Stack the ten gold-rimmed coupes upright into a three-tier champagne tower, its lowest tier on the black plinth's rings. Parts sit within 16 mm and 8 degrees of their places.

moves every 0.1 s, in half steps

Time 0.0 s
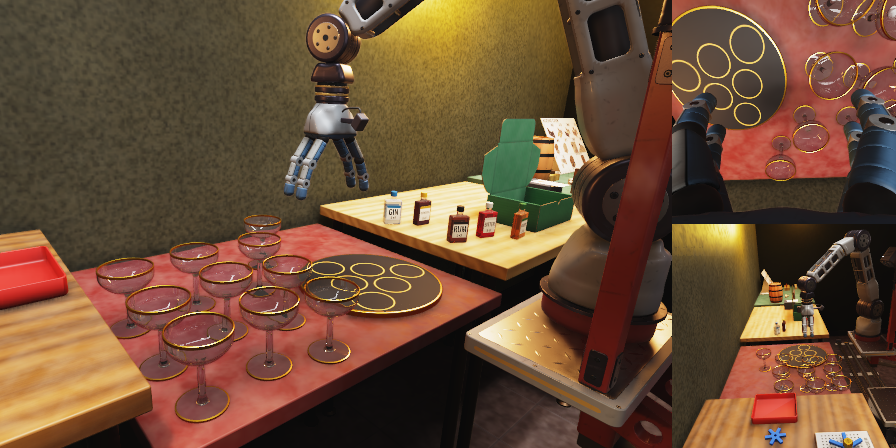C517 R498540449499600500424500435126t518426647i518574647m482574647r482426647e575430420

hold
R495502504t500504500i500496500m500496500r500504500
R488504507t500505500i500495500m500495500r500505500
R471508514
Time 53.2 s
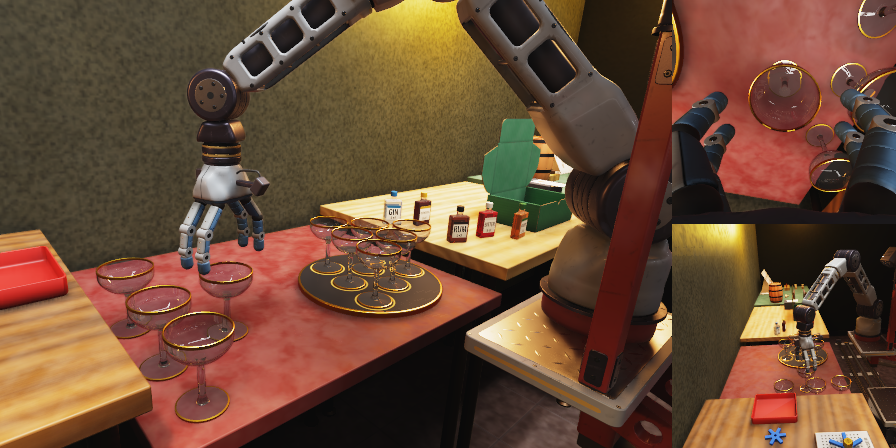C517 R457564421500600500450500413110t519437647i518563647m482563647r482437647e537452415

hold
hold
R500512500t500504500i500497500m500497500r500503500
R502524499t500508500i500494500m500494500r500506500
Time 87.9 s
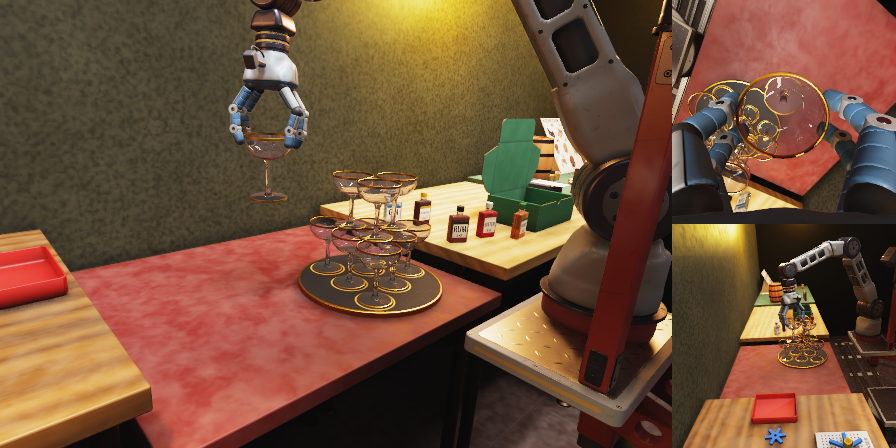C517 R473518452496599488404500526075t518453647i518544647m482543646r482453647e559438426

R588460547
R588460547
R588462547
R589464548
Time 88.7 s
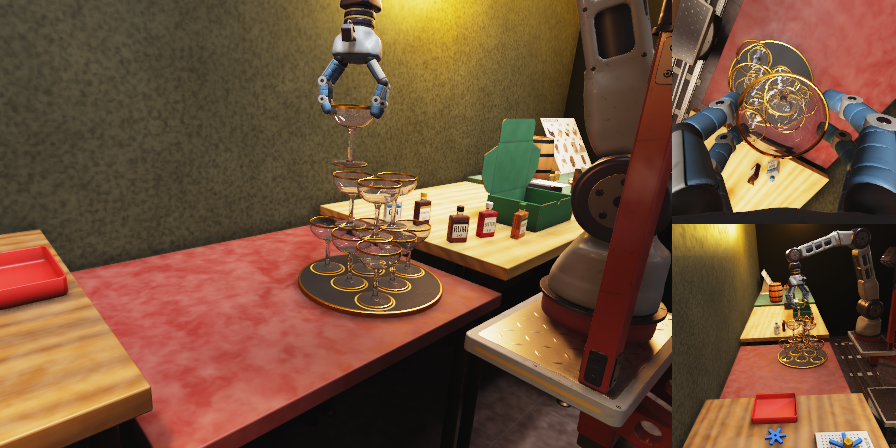C517 R511505473496599488404500526075t518453647i518544647m482543646r482453647e586428424

R578496541
R560510533
R541520522
R521524512
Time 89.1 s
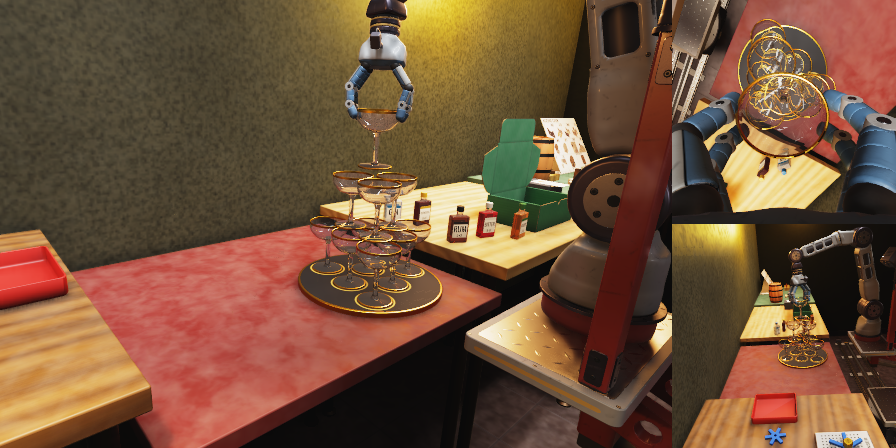C517 R523508479497599488404500526075t518453647i518544647m482543646r482453647e592426423

R509518506
R503512500
hold
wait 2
R500500500
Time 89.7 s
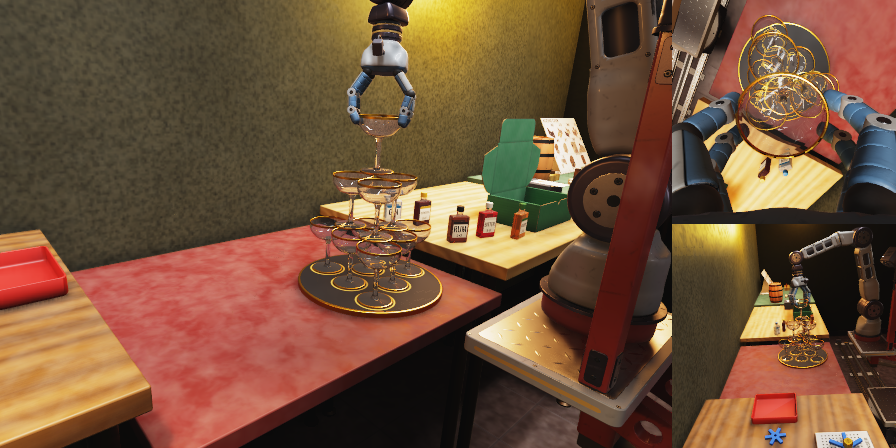C517 R523510479497599489404500526075t518453647i518544647m482543646r482453647e592426424

R500506500
R498510501
R498510501
R500510500
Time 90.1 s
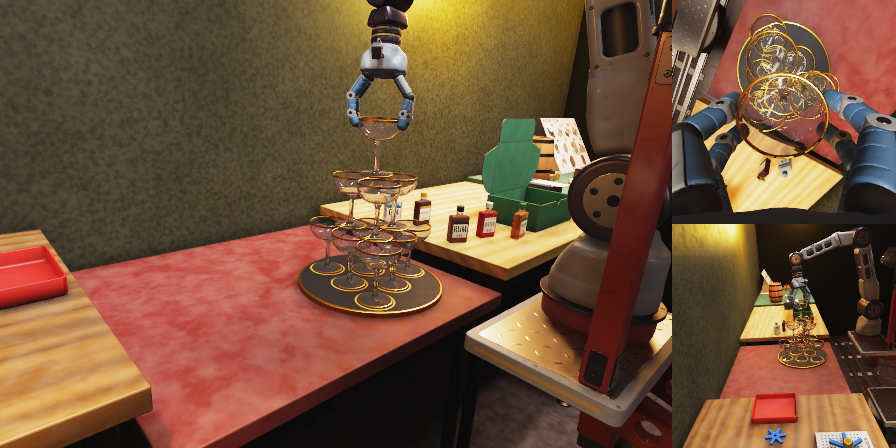C517 R523511479497599489404500526075t518453647i518544647m482543646r482453647e592426424

R502508499
R500506500
R500500500
hold
hold
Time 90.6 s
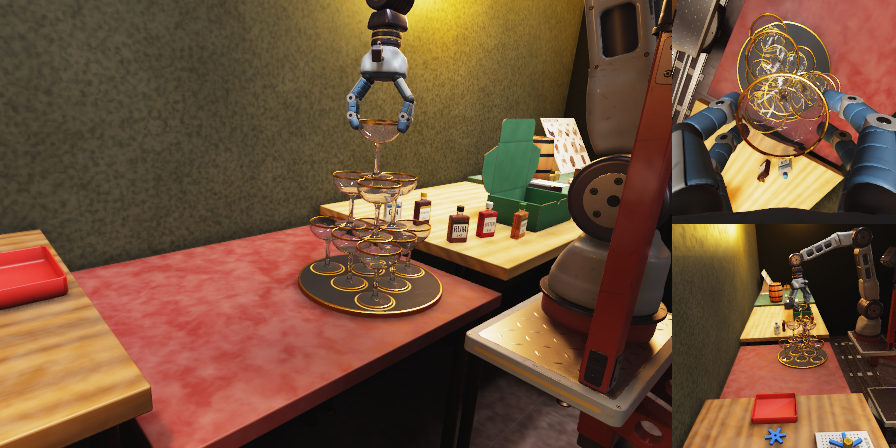C517 R523512479497599489404500526075t518453647i518544647m482543646r482453646e592427424

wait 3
R500500500500498500500t500510499i500481498m500482498r500521498
Rt500504500i500491500m500492500r500510500
Rt500499500i500500501m500500501r500500501
Ri500501500m500501500r500499500
hold
R500498500t500499500i500501500m500500499r500500499
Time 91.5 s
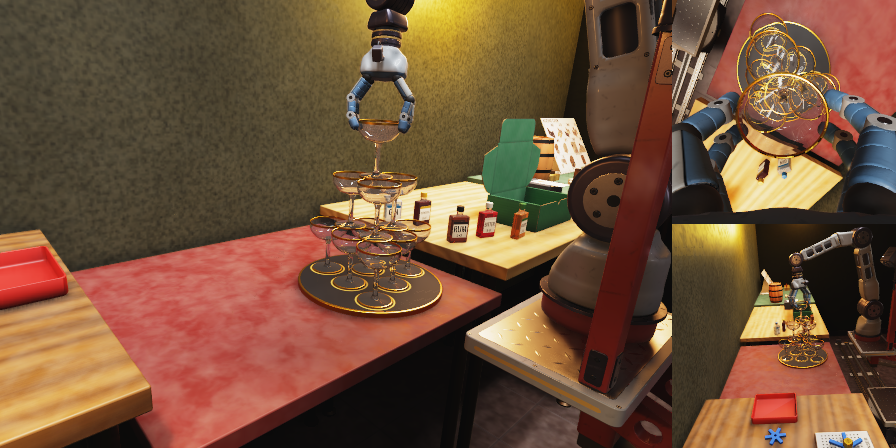C517 R523512479497599489403500525079t519451647i518546647m482545647r482451647e592427424

R500490500t500498500i500501500m500501500r500499500
R500478500t500494500i500506500m500506500r500495500
R499458498t500492500i500510500m500513500r500490500
R498442497t500490500i500512500m500513500r500489500
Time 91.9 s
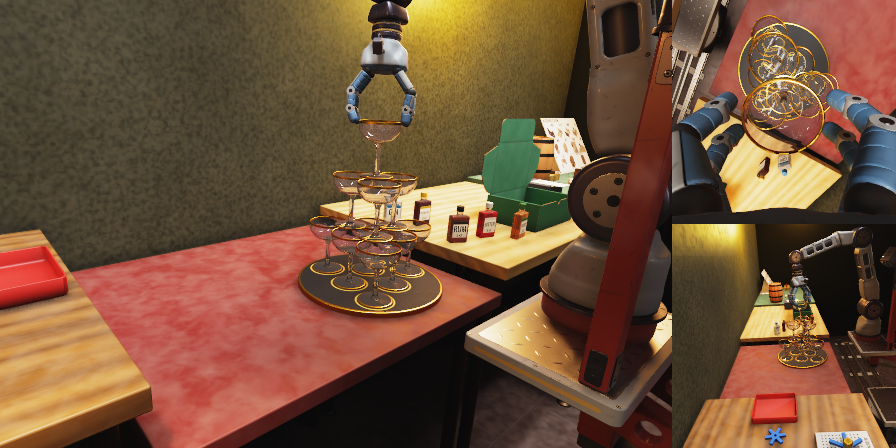C517 R523508479497599489403500525090t519446647i518551647m482551647r482446647e592426423

R492434486t500490500i500512500m500512500r500489500
R484434472t500489500i500511500m500511500r500490500
R474440455t500491500i500511500m500511500r500490500
R467448442t500490500i500511500m500511500r500490500
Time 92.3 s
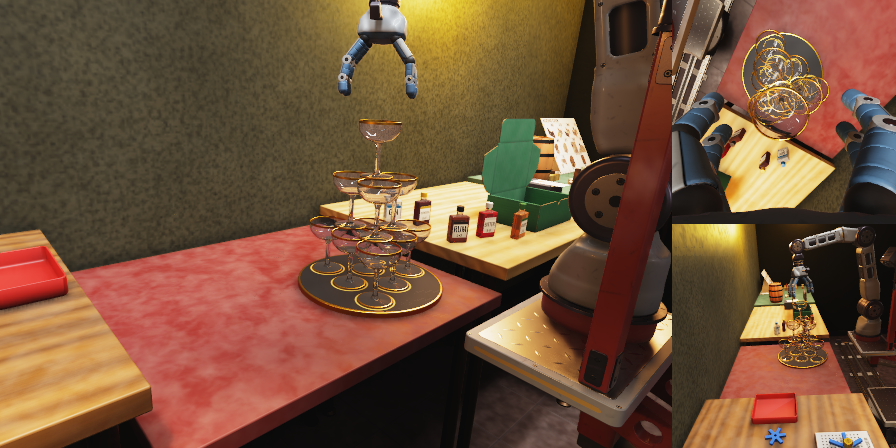C517 R520494474497599489403500526118t519432647i518566647m482567647r482432647e594426420

R461458432t500494500
R458468427
R461478434i500501500
R470486447
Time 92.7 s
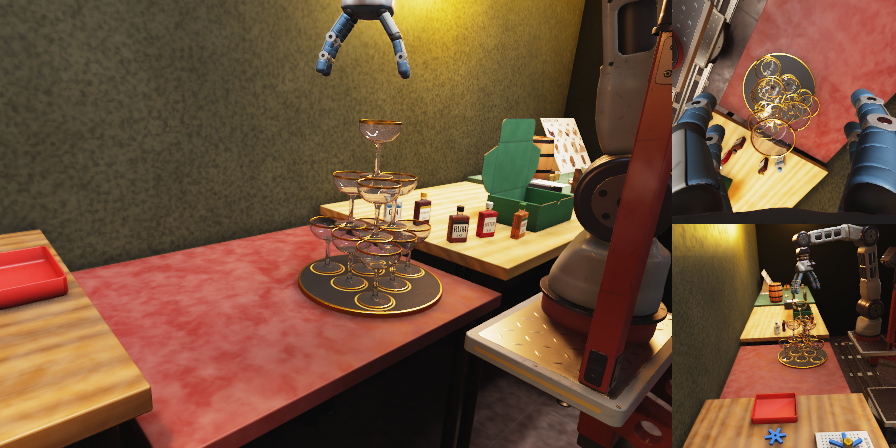C517 R512486459497599489403500525126t519426647i518574647m482574647r482426647e594425417

R479490466
R487494480
R494498489
hold
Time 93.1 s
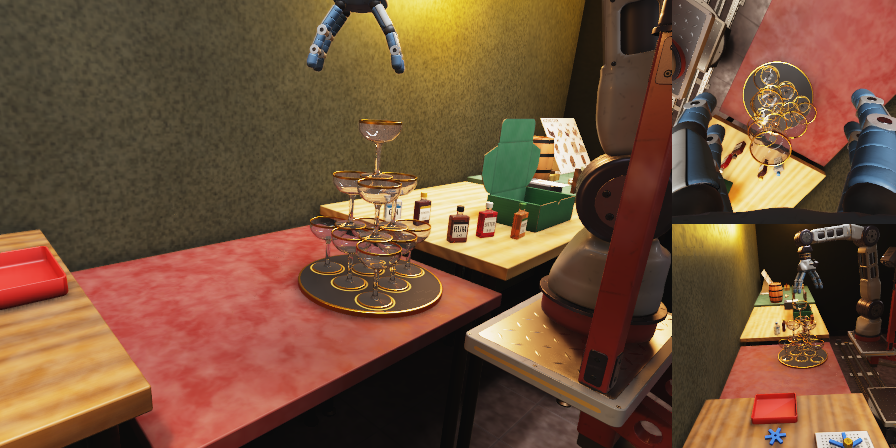C517 R509485453497599489403500526126t519426647i518574647m482574647r482426647e593425416

hold
hold
hold
hold
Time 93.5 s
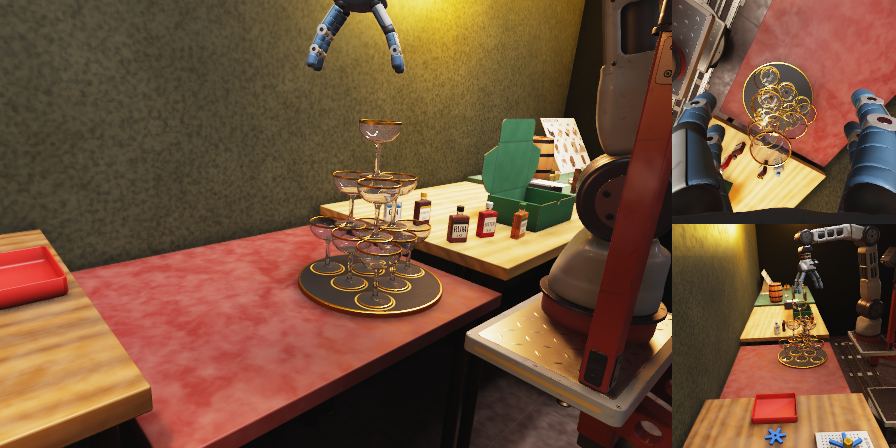C517 R509485453497599489403500525126t519426647i518574647m482574647r482426647e593425416

hold
hold
hold
hold
